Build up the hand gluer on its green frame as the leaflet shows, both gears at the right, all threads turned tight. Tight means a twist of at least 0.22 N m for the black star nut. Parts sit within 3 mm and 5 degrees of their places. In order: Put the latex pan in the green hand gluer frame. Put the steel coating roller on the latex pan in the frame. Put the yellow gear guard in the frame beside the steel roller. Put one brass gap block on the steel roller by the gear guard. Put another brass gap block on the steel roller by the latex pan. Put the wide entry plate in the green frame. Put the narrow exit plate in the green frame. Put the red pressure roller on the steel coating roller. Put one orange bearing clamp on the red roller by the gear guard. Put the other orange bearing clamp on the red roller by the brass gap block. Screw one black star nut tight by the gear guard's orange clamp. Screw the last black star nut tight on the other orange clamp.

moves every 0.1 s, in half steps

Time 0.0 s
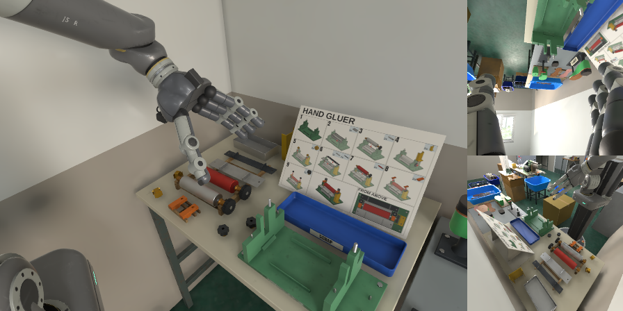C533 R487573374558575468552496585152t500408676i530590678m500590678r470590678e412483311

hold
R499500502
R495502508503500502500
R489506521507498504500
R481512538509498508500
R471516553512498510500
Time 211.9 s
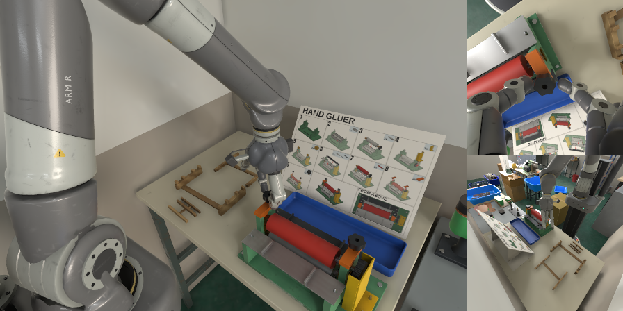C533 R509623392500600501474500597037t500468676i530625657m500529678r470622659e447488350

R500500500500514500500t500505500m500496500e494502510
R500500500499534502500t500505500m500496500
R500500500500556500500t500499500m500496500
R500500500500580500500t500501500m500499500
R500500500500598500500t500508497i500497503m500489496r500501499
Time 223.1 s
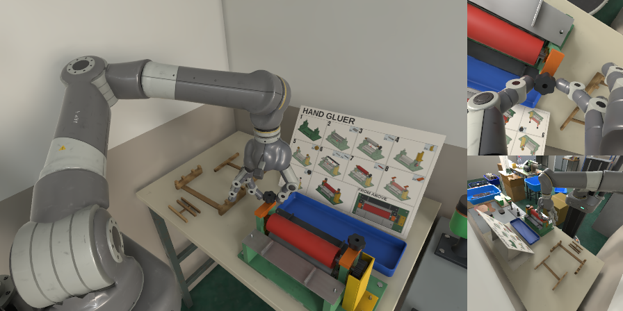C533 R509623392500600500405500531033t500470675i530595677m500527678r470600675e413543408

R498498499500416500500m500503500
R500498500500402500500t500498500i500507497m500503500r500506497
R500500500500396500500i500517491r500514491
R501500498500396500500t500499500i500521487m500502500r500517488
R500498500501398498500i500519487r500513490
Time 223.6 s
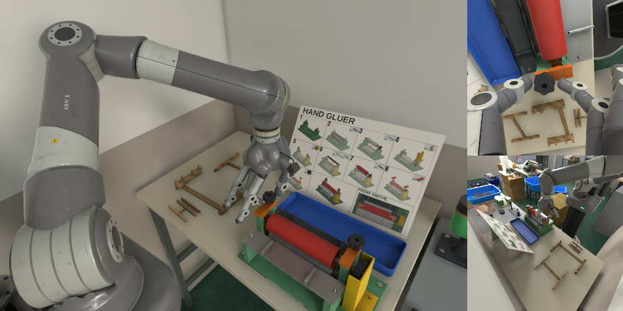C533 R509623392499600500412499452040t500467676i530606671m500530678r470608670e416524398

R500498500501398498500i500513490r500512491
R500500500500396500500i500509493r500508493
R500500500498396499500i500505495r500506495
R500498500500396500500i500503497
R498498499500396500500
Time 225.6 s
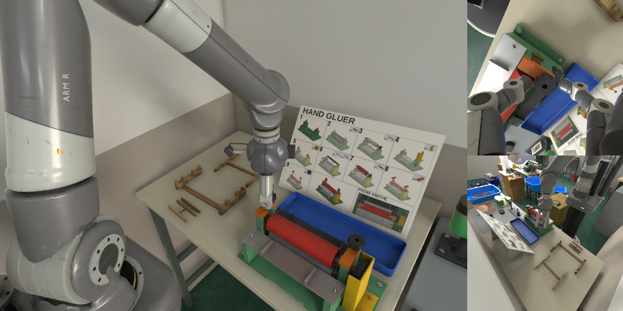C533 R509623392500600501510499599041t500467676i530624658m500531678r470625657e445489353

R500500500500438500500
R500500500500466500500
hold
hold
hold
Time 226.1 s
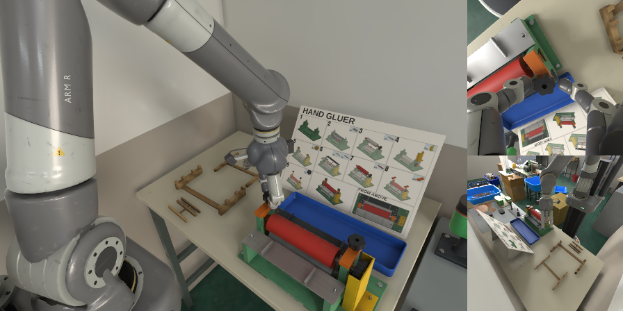C533 R509623392500600501481499598041t500467676i530625657m500531678r470625657e446489351

Rt500504500m500496500
R500500500500502500500m500495500
R500500500500508500500t500504500
R500500500500516500500t500504500m500495500
R500500500500534500500t500504500m500495500
R500500500499556502500t500499500m500495500
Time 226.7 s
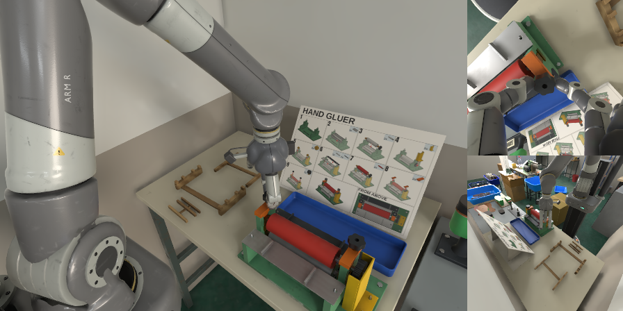C533 R509623392500600501495499600031t500471676i530625657m500526678r470625657e446489352

R500500500499580502500t500504499i500499501m500493498r500499501
R500500500500598500500t500512496i500494506m500482493r500494505
R499500497500604500500t500520493i500493506m500471488r500493506e479506522
R499500497500606500500t500521492i500493506m500470486r500493506
R500498500498606499500t500521493i500492506m500468486r500492506
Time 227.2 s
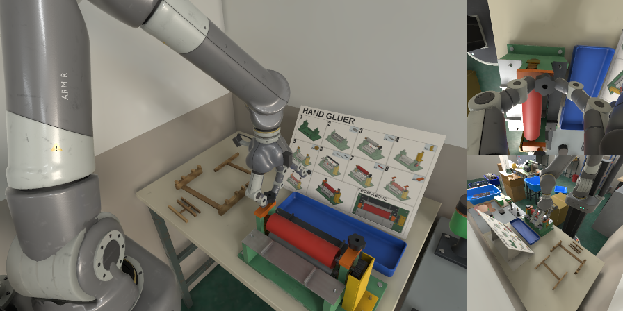C533 R509623392500600500576500565028t500473675i530618662m500524678r470619662e442490357

R500498500500606500500t500520493i500492506r500492506
R498498499500606500500i500492506r500492506
R498498499500604500500i500492505r500492505
R498498499500606500500i500492505r500492505e470518540
R498498499500606500500
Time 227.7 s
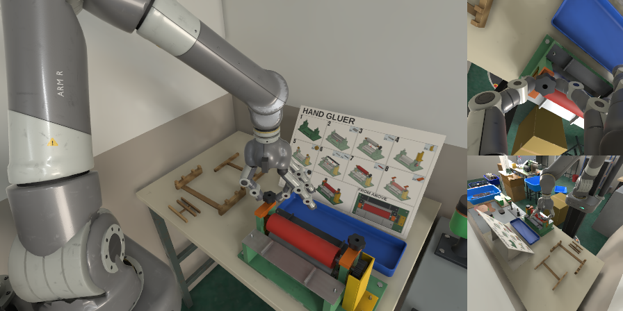C533 R509623392500600500595500470028t500473675i530606671m500524678r470606671e435493366

R498498499500604500500i500494503r500494503
R498498499500604500500
R498498499500606500500i500496502r500496502
R497498501500606500500i500496502r500496502e460546560
R497498501500606500500
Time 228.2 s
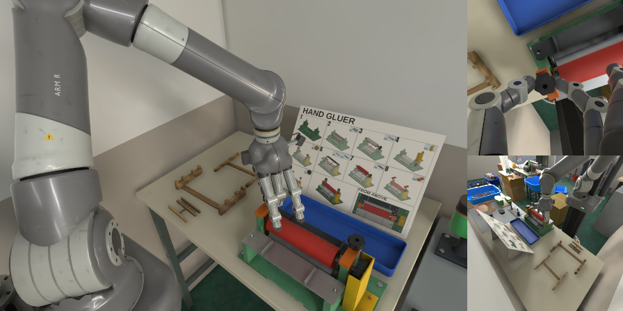C533 R509623391500600500524500403028t500473675i530600674m500524678r470600674e425503380

R497498501500604500500
R497498501502604501500i500497501r500497501
R497498501502606501500
R497498501500606500500
R497498501500604500500
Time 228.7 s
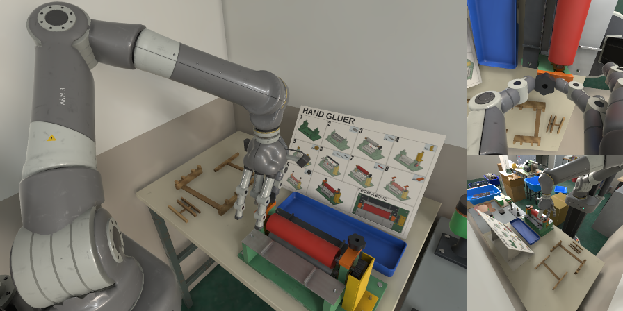C533 R509623391500600500430500428028t500473675i530595676m500524678r470595676e416520395

R499498502500604500500
R499498502500606500500
R499498502500606500500
R499498502502602501500
R500498500502586501500
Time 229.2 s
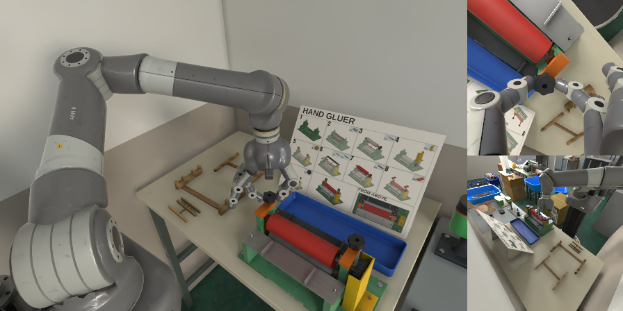C533 R509623391500600500402500520028t500473675i530595676m500524678r470595676e412541407

R500498500500564500500e503556521
R500498500500534500500
hold
hold
Rt500516495i500499500m500476491
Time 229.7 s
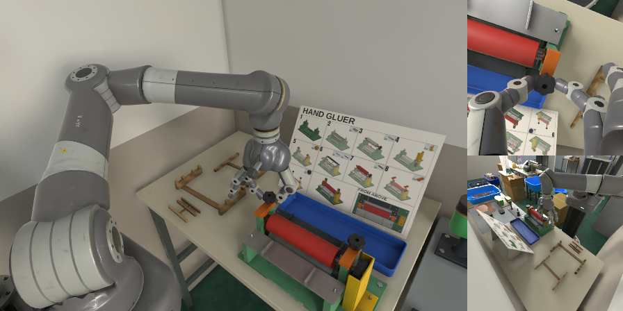C533 R509623391500600500413500549028t500473675i530595676m500524678r470595676e412549410

R500500500t500505499i500499500m500492498
R500500500500494500500t500499500i500501500m500501500
R500500500499484502500t500498500i500501500m500502500
R500500500499460502500t500497500m500503500
R500500500500436500500t500496500m500504500
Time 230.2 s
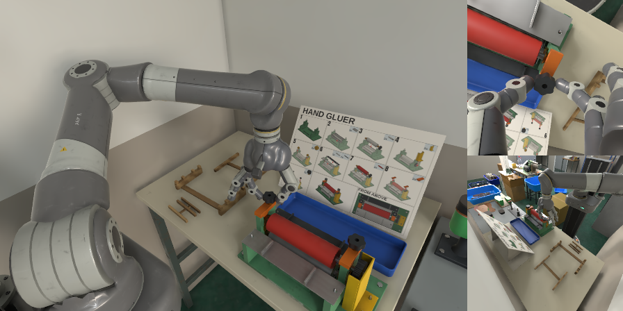C533 R509623391500600500406500534033t500470676i530596676m500527678r470595676e413545409

R500500500500414500500t500496500i500514492m500505500r500514492
R500500500500398500500i500517491r500520489
R500500500500392500500i500520488r500520488
R498500499500392500500i500516489r500516488
R500498500500392500500i500511491r500510492
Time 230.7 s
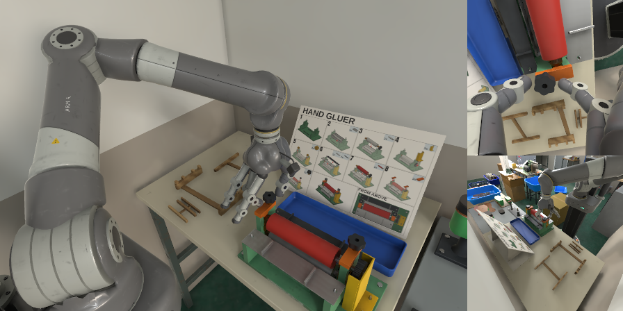C533 R509623391499600500418499443042t500466676i530617664m500531678r470617664e415526400

R500498500501394498500i500507494r500507494
R500498500501394498500i500503497r500504497
R500498500500392500500i500505496r500502498
R500498500500392500500r500501499
R500500500500394500500
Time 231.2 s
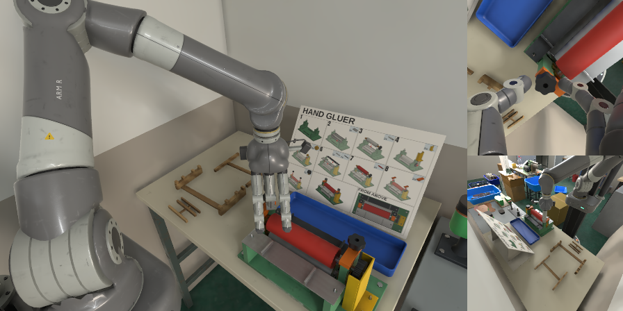C533 R509623392500600500507500400042t500466676i530623658m500532678r470624657e423507384

R500500500500394500500i500501499
R500498500500392500500
R500498500500392500500
R500500500500394500500e533470452
R500500500500394500500
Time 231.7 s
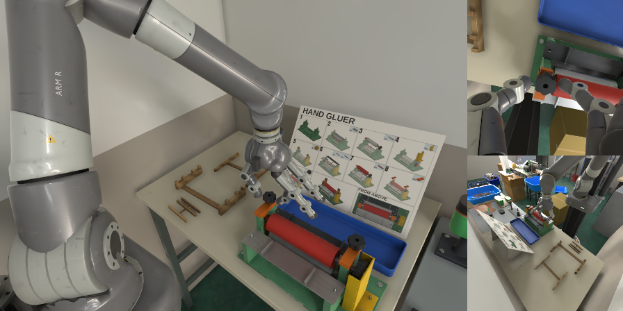C533 R509623392500600500590500456042t500466676i530625657m500532678r470624657e433495369

R500500500500392500500
R501498498500392500500
R501498498500394500500e525486468
R500500500500394500500
R497500501500392500500
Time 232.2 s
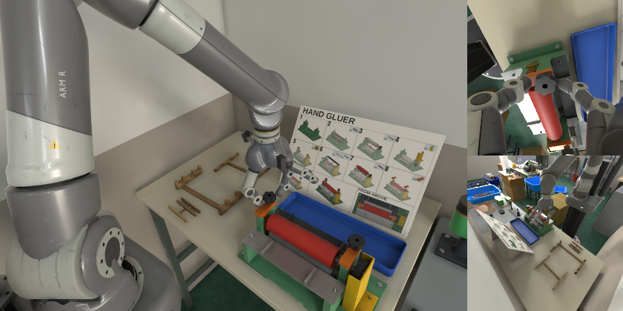C533 R509623392500600500583500555042t500466676i530625657m500532678r470624657e441490359

R498500499500392500500
R501498498500396500500
R501500498499414502500
R500500500499438502500
R500500500500466500500
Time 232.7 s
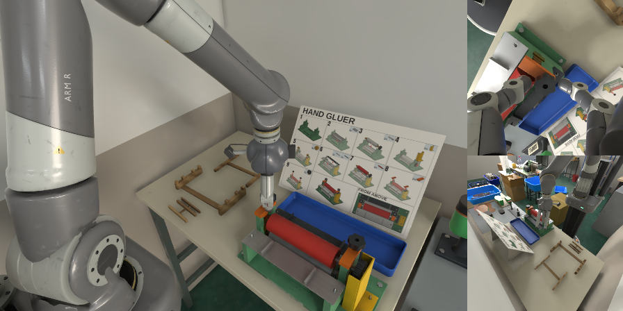C533 R509623391500600500511500599042t500466676i530625657m500532678r470624657e446489353

hold
R500500500
hold
Rt500504500m500496500
Rt500505500m500495500
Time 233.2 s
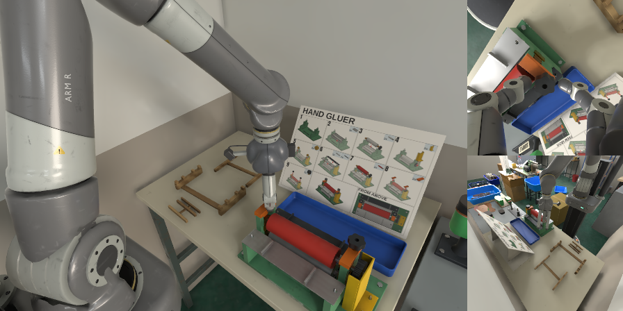C533 R509623392500600500507500600041t500467676i530625657m500531678r470624657e446489353

R500500500500502500500t500505500m500495500
R500500500500506500500t500505500m500495500
R500500500500516500500t500505500m500495500e493502507
R500500500500536500500t500503499m500495498
R500500500500556500500t500511497i500496504m500482494r500495504
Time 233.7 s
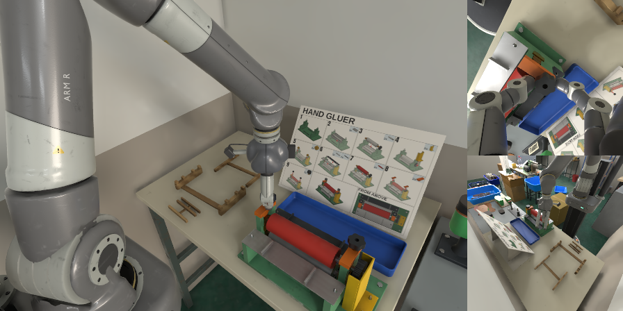C533 R509623392500600500521500598031t500472676i530625657m500526679r470624657e445489354

R500500500500580500500t500518493i500493506m500472488r500493506
R500500500500598500500t500520492i500493506m500469487r500492506
R500498500500604500500t500521492i500492506m500468486r500492506e479508525
R500498500500606500500i500492506r500492506
R500498500500604500500i500492506r500492505
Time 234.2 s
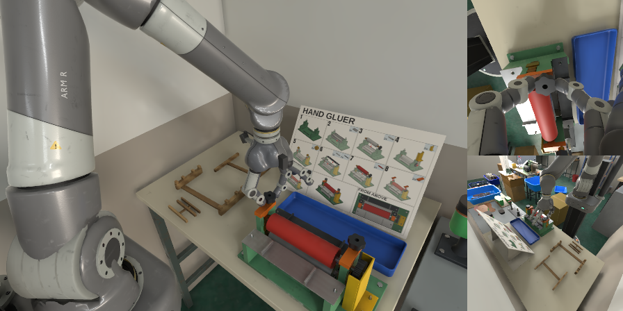C533 R509623392500600500590500544027t500474675i530614665m500524678r470614665e440491360

R498498499500604500500i500492505r500492505e472512532
R498498499500604500500i500492505r500492505
R498498499500606500500i500494504r500492505
R498498499500606500500i500493504r500492505
R498498499500604500500i500495503r500491504e463530550
